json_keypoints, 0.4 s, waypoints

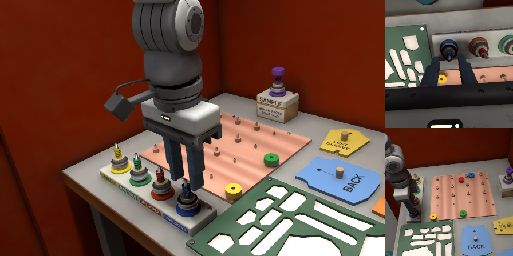R 418 -109 73, 0 0 -100, 51 86 0, 31. Base. Camera 7 -243 368, 86 25 -45, 23 -97 -9
{"arm": {"points": [417.6, -109.1, 192.7, 405.0, -130.9, 72.6, 431.1, -87.0, 72.7]}, "base": [0.0, 0.0, 0.000]}

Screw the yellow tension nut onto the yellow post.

{"arm": {"points": [458.0, -155.7, 188.5, 446.6, -181.8, 68.5, 469.0, -129.2, 68.5]}, "base": [0.0, 0.0, 0.001]}
